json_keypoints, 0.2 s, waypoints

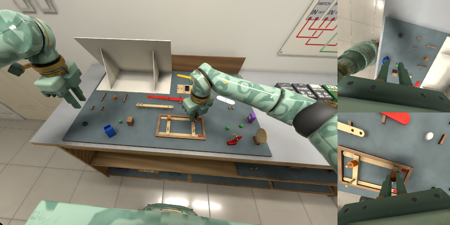R 485 -74 53, 1 0 -100, 51 -86 0, 13. L 420 342 187, 0 1 -100, 100 1 0, 25. Base. Camera 144 7 511, 62 6 -78, 9 -100 0
{"right": {"points": [484.4, -74.0, 173.3, 476.6, -59.7, 53.3, 493.5, -88.0, 53.3]}, "left": {"points": [420.1, 340.5, 306.8, 442.0, 341.8, 186.7, 397.2, 341.3, 186.9]}, "base": [0.0, 0.0, 0.000]}

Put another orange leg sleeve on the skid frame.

{"right": {"points": [485.0, -73.9, 167.7, 480.5, -65.0, 47.7, 490.9, -82.5, 47.7]}}
